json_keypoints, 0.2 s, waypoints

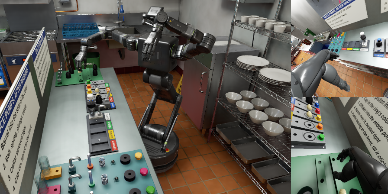R 320 -519 998, 0 0 -100, 99 12 0, 40, tips 14 19 124, 24 74 125, 6 74 125, -10 41 66, -21 39 60. L 437 165 1275, 0 0 -100, -100 0 0, 96, tips 15 12 123, 21 -106 124, 4 -106 125, -13 -107 122, -28 -104 102. Base. Camera 1510 761 1705, -75 -43 -50, -50 86 2
{"right": {"points": [320.0, -519.0, 1117.9, 290.5, -522.6, 997.9, 349.9, -515.7, 998.0], "thumb": [14.4, 19.1, 124.2], "index": [23.8, 73.6, 125.4], "middle": [6.5, 74.3, 125.3], "ring": [-9.7, 40.6, 65.8], "little": [-21.2, 38.8, 59.7]}, "left": {"points": [436.6, 164.7, 1394.8, 378.5, 164.6, 1274.9, 494.5, 164.6, 1274.8], "thumb": [15.0, 12.0, 123.1], "index": [21.1, -105.6, 124.2], "middle": [4.0, -106.2, 125.3], "ring": [-12.5, -106.9, 121.5], "little": [-28.1, -104.4, 102.2]}, "base": [0.0, 0.0, 0.000]}

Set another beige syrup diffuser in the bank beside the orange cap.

{"right": {"points": [294.9, -566.1, 1115.1, 265.8, -570.2, 995.0, 324.7, -561.7, 995.2], "thumb": [14.6, 19.8, 124.2], "middle": [6.5, 74.3, 125.2], "ring": [-9.8, 40.7, 65.7], "little": [-21.0, 38.9, 59.2]}, "left": {"points": [436.7, 164.7, 1394.9, 378.6, 164.6, 1274.9, 494.6, 164.6, 1274.8]}}
